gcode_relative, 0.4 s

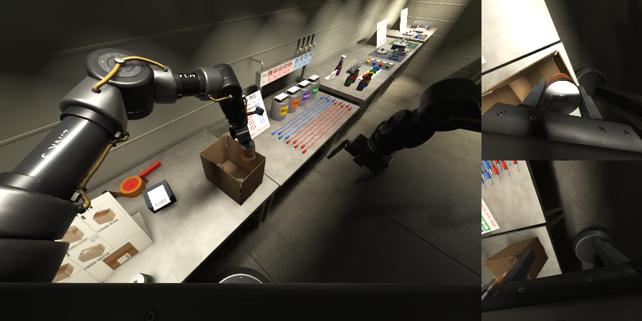R 476 -370 332, 18 16 -97, -71 -66 -24, 110. L 594 -35 310, -6 -31 -95, -99 -13 11, 57. Base. Head 0 50. Camera 128 -1 785, 64 0 -77, 0 -100 0

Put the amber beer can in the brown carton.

T1 G91 G1 X0.2 Y-0.5 Z-0.2 A0.0 B0.0 C0.0 S110.0
T2 G91 G1 X15.3 Y-11.4 Z-8.3 A3.5 B-4.2 C-2.4 S51.5
